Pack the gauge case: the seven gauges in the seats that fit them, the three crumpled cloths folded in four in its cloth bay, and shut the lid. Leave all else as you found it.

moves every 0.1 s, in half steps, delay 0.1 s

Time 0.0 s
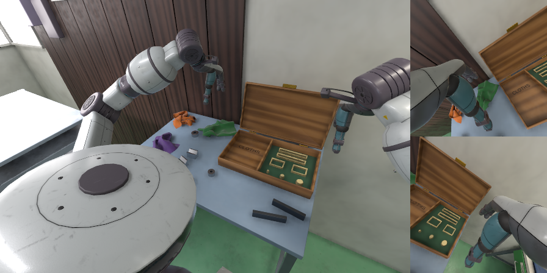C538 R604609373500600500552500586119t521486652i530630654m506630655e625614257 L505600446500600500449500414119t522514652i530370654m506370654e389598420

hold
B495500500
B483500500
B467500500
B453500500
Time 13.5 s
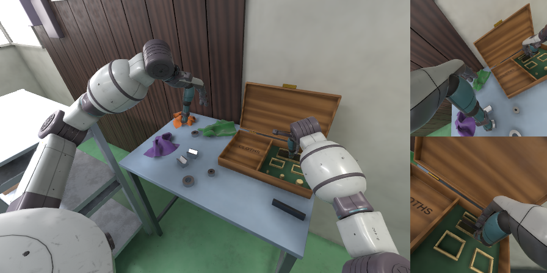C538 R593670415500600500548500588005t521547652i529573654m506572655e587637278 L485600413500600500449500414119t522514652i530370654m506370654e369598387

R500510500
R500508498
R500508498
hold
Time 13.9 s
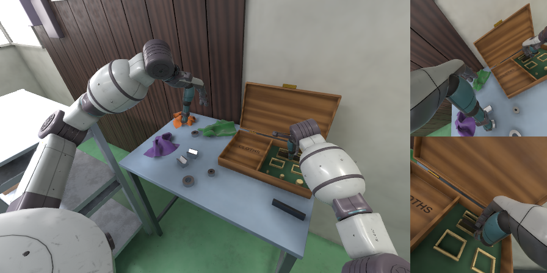C538 R593671415500600500548500588005t521547652i529573654m506572655e587638278 L485600413500600500449500414119t522514652i530370654m506370654e369598387

R500498500
hold
hold
hold
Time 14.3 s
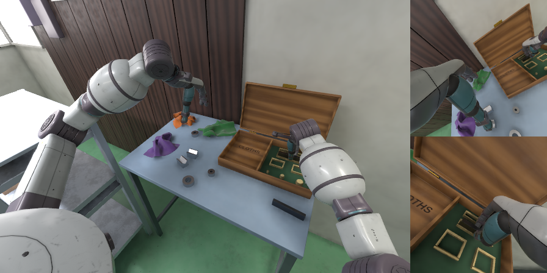C538 R593671415500600500548500588005t521547652i529573654m506572655e587637278 L485600413500600500449500414119t522514652i530370654m506370654e369598387

hold
hold
Rt501528488i500480492m501487493
R500502500t500514495i501490497m500494497
Rt501500500i501500500m499500500
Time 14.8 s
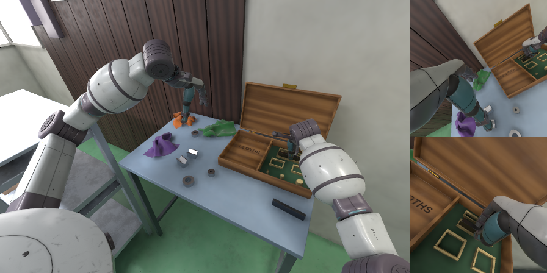C538 R593671415500600500548500588006t521546652i529573654m506572654e587637278 L485600413500600500449500414119t522514652i530370654m506370654e369598387

Rt500499500i500501500m500501500
hold
Rt500500499i499501500m501501500
Rt500499500i500501500m500502500
R500500500t500495500i500506500m500506500
Rt500490501i501508500m500507500
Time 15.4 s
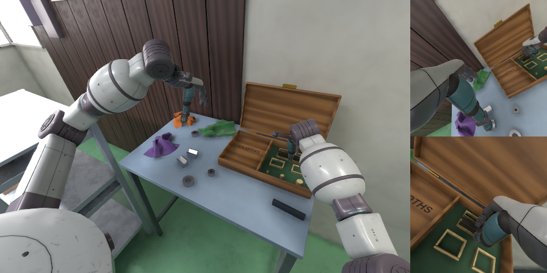C538 R593672415500600500548500588011t521544652i528575654m506575655e587638278 L485600413500600500449500414119t522514652i530370654m506370654e369598387

hold
Rt500495500i501502500
Rt500499500
hold
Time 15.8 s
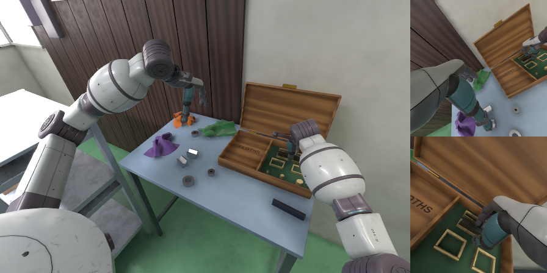C538 R593672415500600500548500588027t521534653i530582654m506581655e587638278 L485600413500600500449500414119t522514652i530370654m506370654e369598387

Ri500499500
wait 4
R500502500
hold
hold
hold
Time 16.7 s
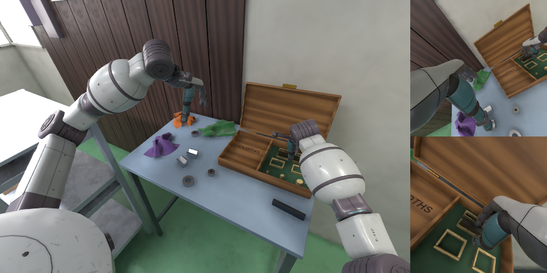C538 R593672415500600500548500588026t521535653i530581654m506581655e587638278 L485600413500600500449500414119t522514652i530370654m506370654e369598387

R500482500
R500464498
R497440496
R497432490
R491434477502502500500
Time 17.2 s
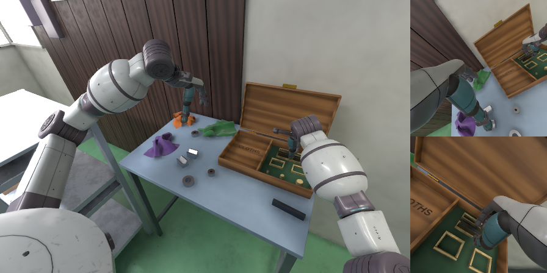C538 R593663414500600500548500588026t521535653i530581654m506581655e587633278 L485600413500600500449500414119t522514652i530370654m506370654e369598387

R486454460502504500500
R479472438502504500500
R474484427502504500500
R471492419502504500500
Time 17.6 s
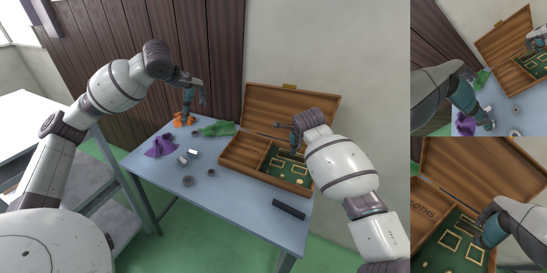C538 R589655405501600502550498587026t521535653i530581654m506581655e593632268 L485600413500600500449500414119t522514652i530370654m506370654e369598387

R471494419502504500500
R470494417500504500500
R469496422500504500500
R475496435500504500500
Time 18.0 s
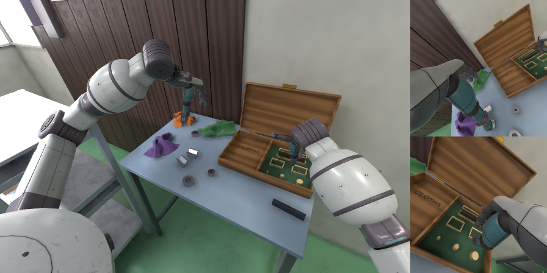C538 R583653388502600504552495585026t521535653i530581654m506581655e598633254 L485600413500600500449500414119t522514652i530370654m506370654e369598387

R481498452
R490500475498502500500
R497502492
hold
